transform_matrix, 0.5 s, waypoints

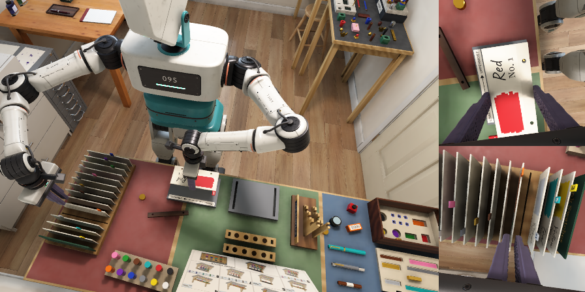R 509 -325 125, 0 0 -100, 100 -4 0, 10. L 323 112 93, 0 0 -100, -100 0 0, 79. Base. Camera 743 226 1032, -53 -4 -85, -16 99 5
right matrix: 0.042 0.999 0.000 0.509 0.999 -0.042 -0.001 -0.325 -0.001 0.000 -1.000 0.125; gripper: 0.010
left matrix: 0.001 -1.000 0.001 0.323 -1.000 -0.001 0.003 0.112 -0.003 -0.001 -1.000 0.093; gripper: 0.079
base: 0.000 0.000 0.000

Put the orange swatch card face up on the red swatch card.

right matrix: 0.042 0.999 0.001 0.509 0.999 -0.042 0.000 -0.326 0.000 0.001 -1.000 0.091
left matrix: -0.008 -1.000 -0.002 0.324 -1.000 0.008 -0.015 0.111 0.015 0.001 -1.000 0.080; gripper: 0.069
